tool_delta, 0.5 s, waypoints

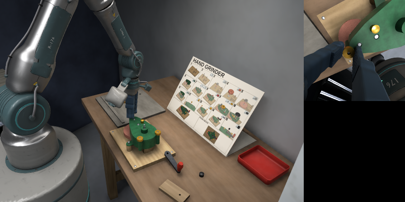R -87 647 906, -3 99 -13, -22 -13 -97, 23. Base. Camera 759, 0 54 84, 100 -1 0

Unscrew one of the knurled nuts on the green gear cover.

R511494499499518375515 B500500500
